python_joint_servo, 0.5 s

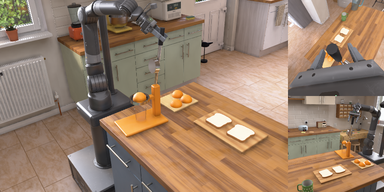R joints 14 -12 20 94 -147 -55 -48, 525 181 456, 61 47 -64, 69 -72 12, 74. Camera 1583 -652 882, -73 48 -49, 57 82 -5
arm.servo_j([0.242, -0.214, 0.357, 1.643, -2.558, -0.965, -0.832])
arm.gripper.move(0.074)

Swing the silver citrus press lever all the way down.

arm.servo_j([0.243, -0.217, 0.356, 1.649, -2.554, -0.958, -0.833])
arm.gripper.move(0.023)
